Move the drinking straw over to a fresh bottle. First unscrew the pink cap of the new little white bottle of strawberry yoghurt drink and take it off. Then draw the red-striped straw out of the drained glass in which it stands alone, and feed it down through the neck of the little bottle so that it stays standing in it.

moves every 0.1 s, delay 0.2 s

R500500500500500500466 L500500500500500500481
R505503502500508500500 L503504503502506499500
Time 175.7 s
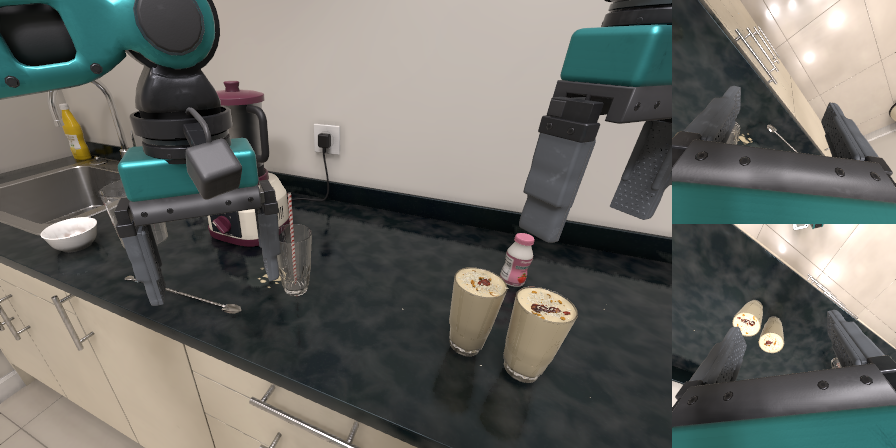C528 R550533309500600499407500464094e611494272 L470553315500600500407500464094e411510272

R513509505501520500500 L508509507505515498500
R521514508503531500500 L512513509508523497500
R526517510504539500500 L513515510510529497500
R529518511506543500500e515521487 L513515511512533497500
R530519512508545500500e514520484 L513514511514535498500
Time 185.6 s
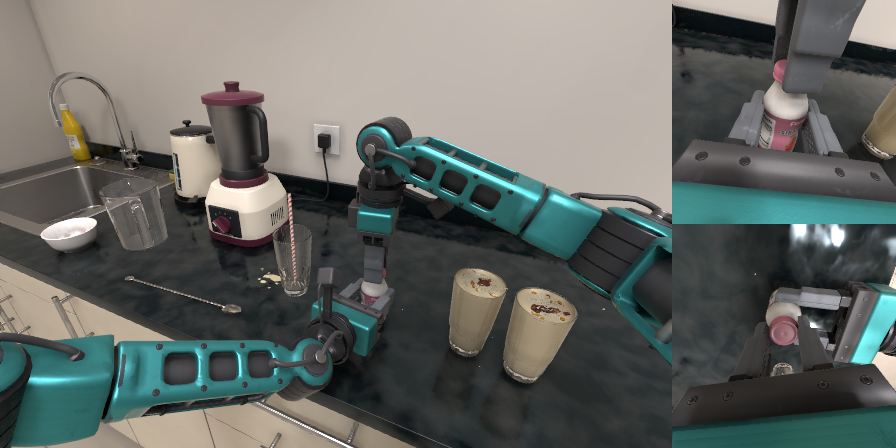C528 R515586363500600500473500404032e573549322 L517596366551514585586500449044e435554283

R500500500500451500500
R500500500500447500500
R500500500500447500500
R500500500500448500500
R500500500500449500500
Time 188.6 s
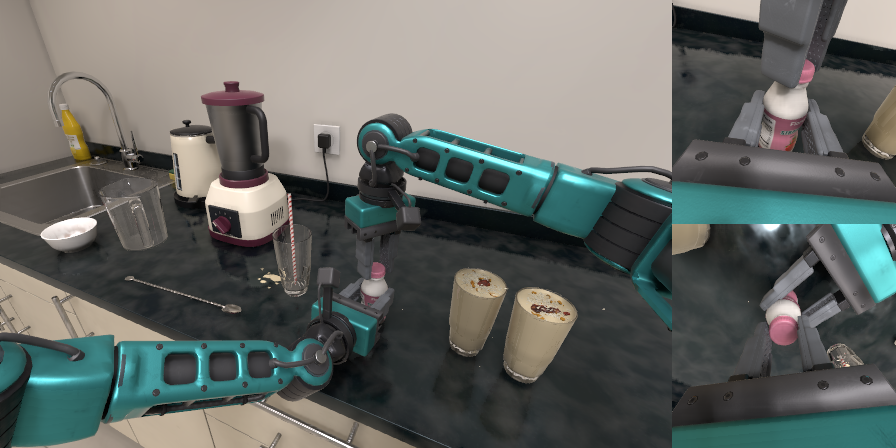C528 R515585363500600500414500448032e576541322 L517596366551514585586500449044e435554283

hold
hold
hold
R503491505500506500500
R507483511500513500500
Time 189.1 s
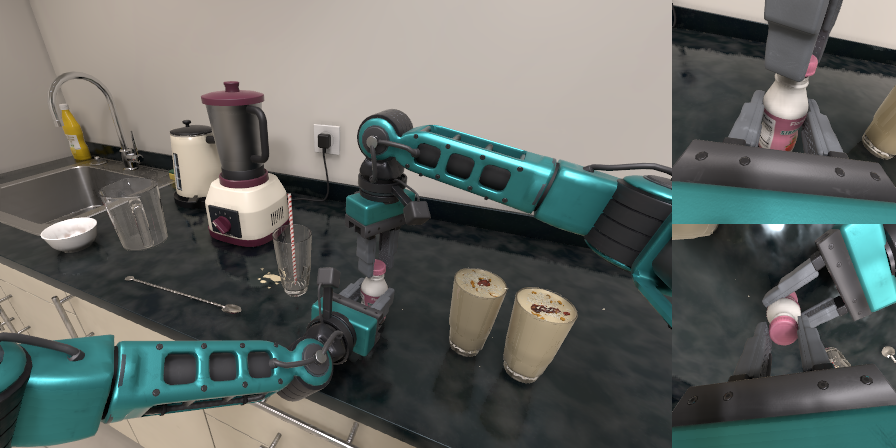C528 R515584363500600500418500443032e576541322 L517596366551514585586500449044e435554283

R510486515500522500500
R513494518500530500500
R513500520500534500500
R512502519500536500500
R511504517500536500500
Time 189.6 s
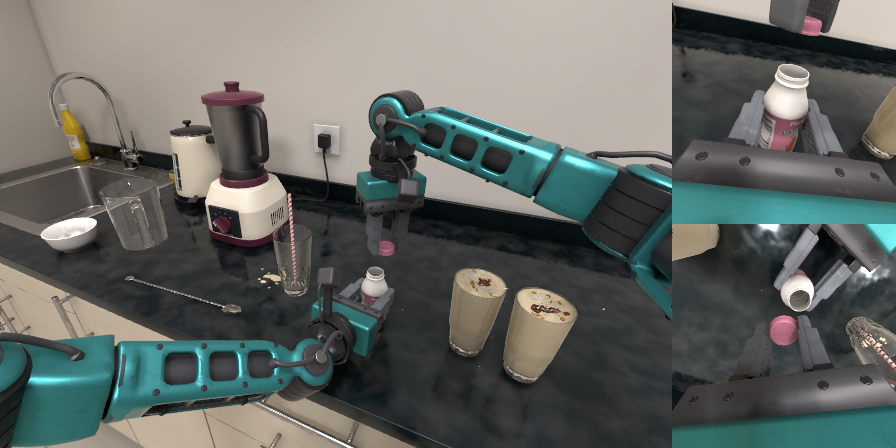C528 R520578370500600500402500479032e575538322 L517596366551514585586500449044e435554283

R511505516501536500500
R511507515501536500500
R510508514500536500500
R508511513500536500500
R507513512500536500500
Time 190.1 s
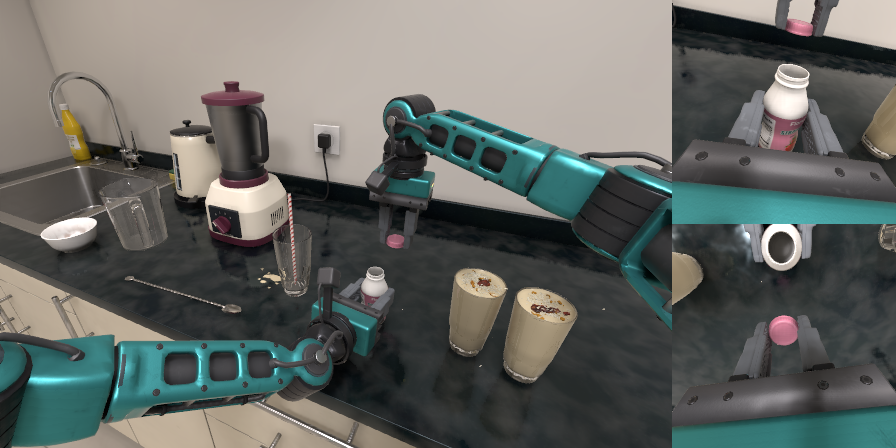C528 R526581380500600500412500547032e572538323 L517596366551514585586500449044e435554283

R507516510500536500500
R506518508500536500500
R504521506501536500500
R502524504501535500500
R501529502500529500500
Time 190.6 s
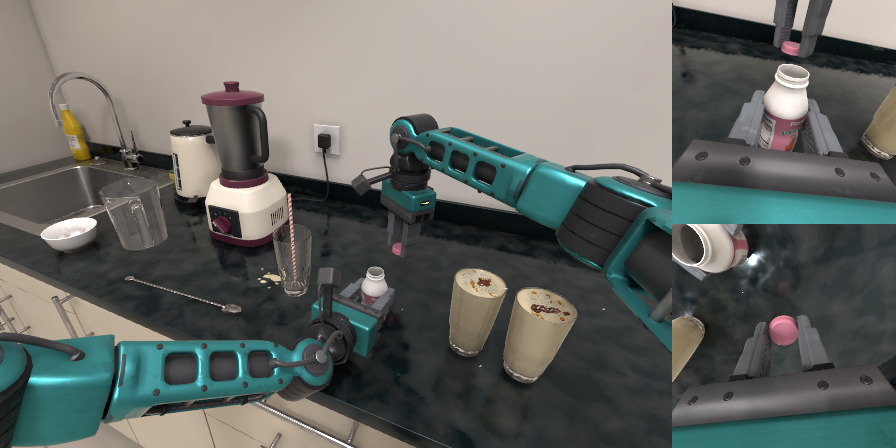C528 R530590385500600500463500593032e570541324 L517596366551514585586500449044e435554282

R501531501500521500500
R501529500500511500500
R500524500
R500519500
R500513500
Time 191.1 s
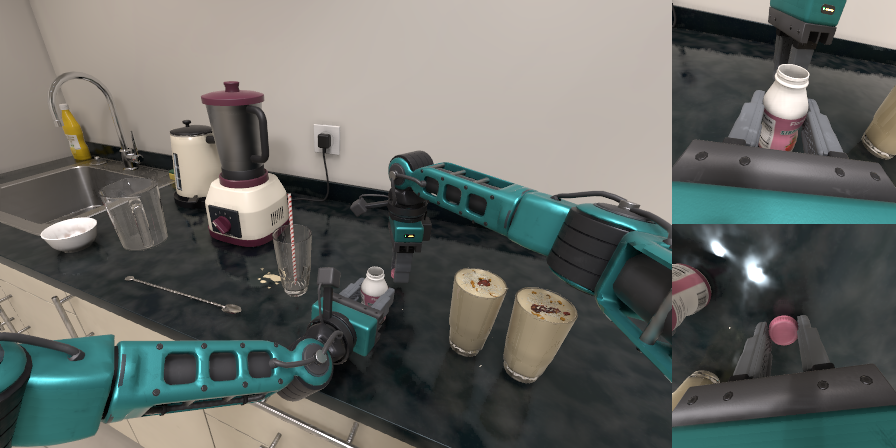C528 R530606386500600500503500600032e568548323 L517596366551514585586500449044e435554282

R500507500
hold
hold
R500500500500500500514
hold
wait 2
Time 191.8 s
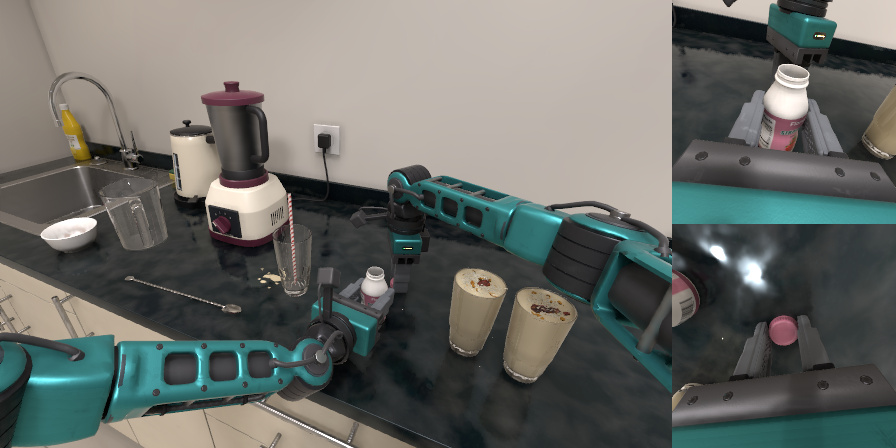C528 R531610386500600500502500600032e568551323 L517596366551514585586500449044e435554283

hold
hold
R500497500
R500485500
R499471500501501501500
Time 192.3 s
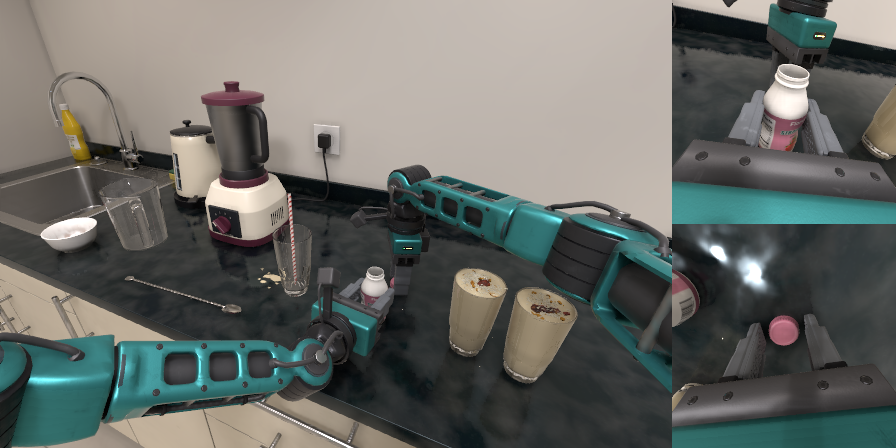C528 R531610386500600500502500600046e568551323 L517596366551514585586500449044e435554283

R497460500503503504500
R493453499505506509500
R484452495509511516500
R474454491511514521500
R464461486511515526500
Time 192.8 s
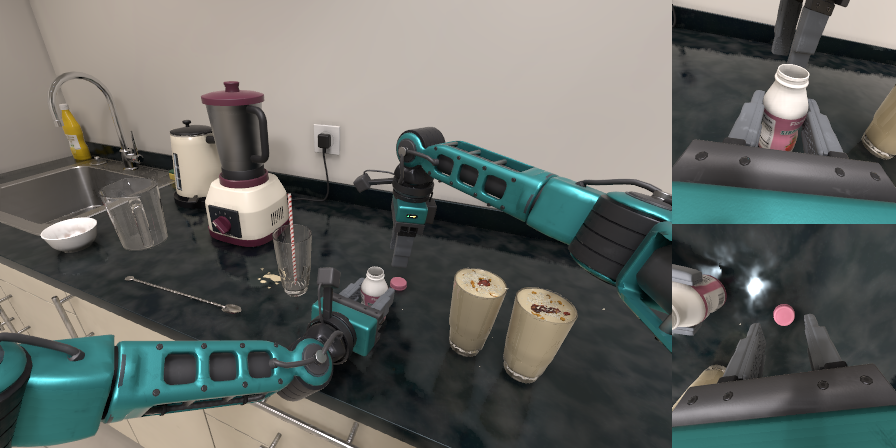C528 R528591386490599507510494599046e573545322 L517596366551514585586500448044e435554282

R457468482511516529500
R453475480510516530500
R451481480508514530500
R454485483506511526500
R459488488504507521500
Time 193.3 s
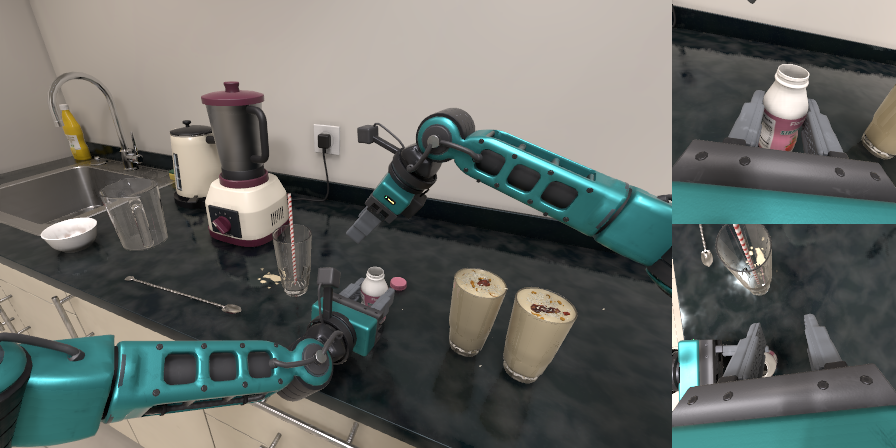C528 R506572377449579535544489589046e589547315 L517596366551514585586500448044e434554283

R465493495502504516500
R473498502501503511500e489507505
R485500503501502505500
hold
hold
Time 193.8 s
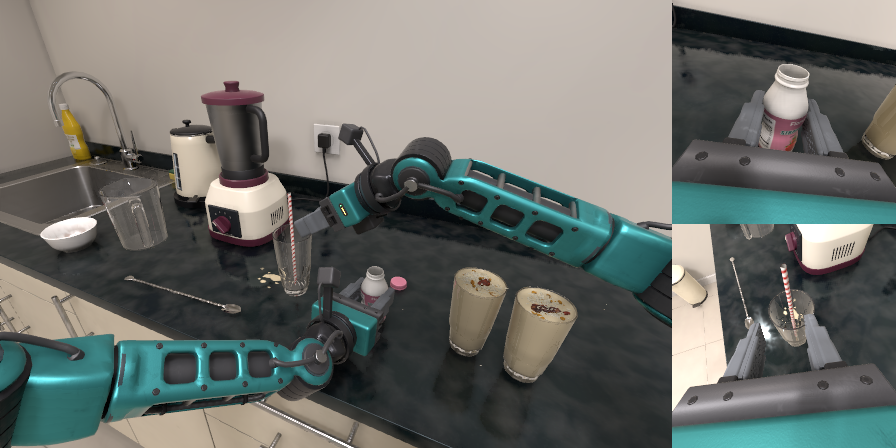C528 R487567373432558546556500583046e588553314 L517596366551514585586500449044e435554283

hold
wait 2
R496505507500500500480
R491510515
R484511519
R480508521
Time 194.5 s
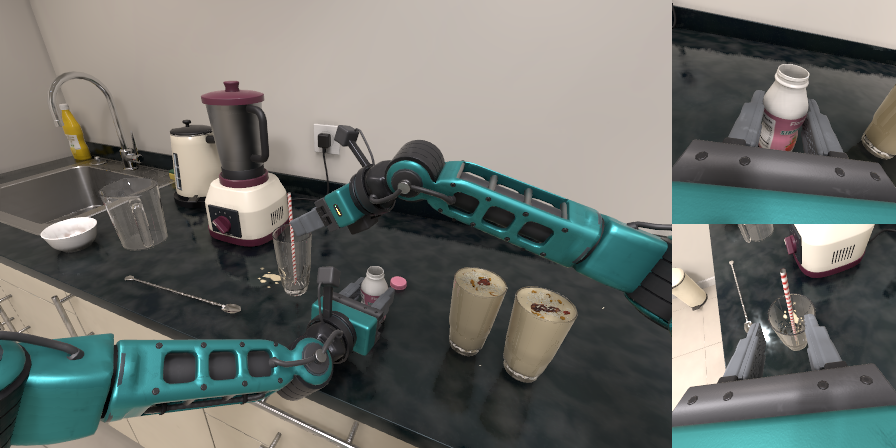C528 R485569375432558546556500583046e586554315 L517596366551514585586500449044e434554283

R478504519
R479501516
R482500512
R486500509
R493499506
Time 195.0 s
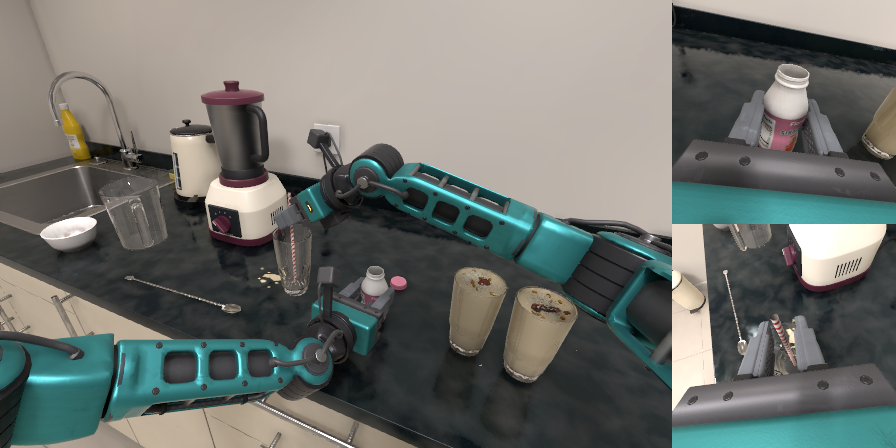C528 R474572385432558546556500583026e573556320 L517596366551514585586500449044e435554283

R498499502
hold
hold
R500500500500500500497
R500500500500500500496
hold
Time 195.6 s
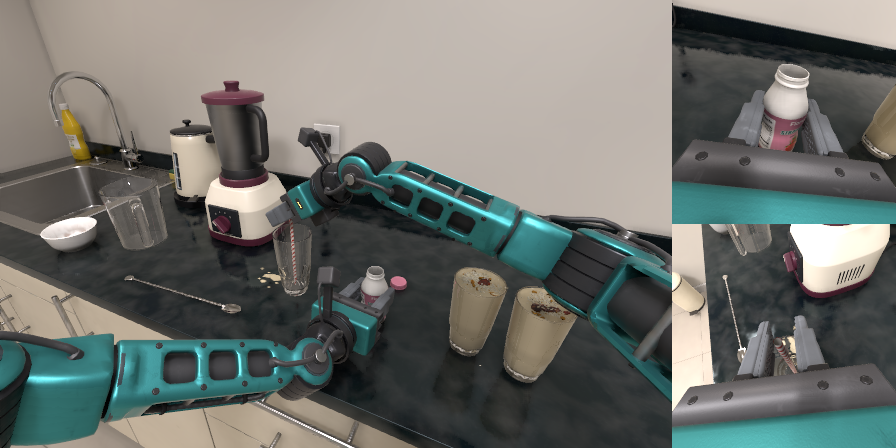C528 R472572387432558546556500583026e569555321 L517596366551514585586500449044e434554283

R500500500500500500497
hold
R500500500500500500497
hold
R500500500500500500497
